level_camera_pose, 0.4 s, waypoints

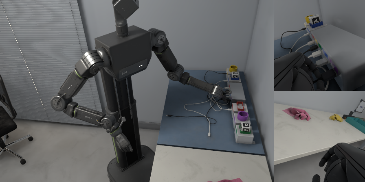R -129 1047 920, 31 94 15, 43 0 -90, 10, tips 14 23 91, 14 56 92, 5 37 62, -8 34 55, -18 33 50. L 543 1122 1370, 43 90 -9, -21 0 -98, 0, tips 14 -30 89, 16 -47 90, 5 -36 57, -8 -33 51, -18 -34 47. Base. Camera 1152, -5 58 81, 100 9 0
R468762480531594515543500410010t500500500i500500500m500500500r500500500l500500500 L636780593543590491479500402000t500500500i500500500m500500500r500500500l500500500 B500500500

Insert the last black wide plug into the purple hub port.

Rt500500501r500500499 L636781593542590491479500402007t502505501i499493501m500499506r500500503l500501503
